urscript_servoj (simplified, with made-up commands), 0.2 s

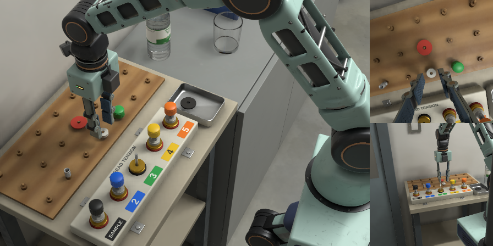R joints -9 32 -10 94 7 54 4, 555 18 56, 1 0 -100, -13 -99 0, 36. Torso joints 309. Camera 115 690 961, 22 -62 -76, -94 -35 1
servoj([-0.1601, 0.5602, -0.1730, 1.6383, 0.1145, 0.9461, 0.0785])
rq_move(188)
set_torso([0.309])

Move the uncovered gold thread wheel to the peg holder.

servoj([-0.1745, 0.4859, -0.1794, 1.6170, 0.0976, 1.0418, 0.0986])
rq_move(173)
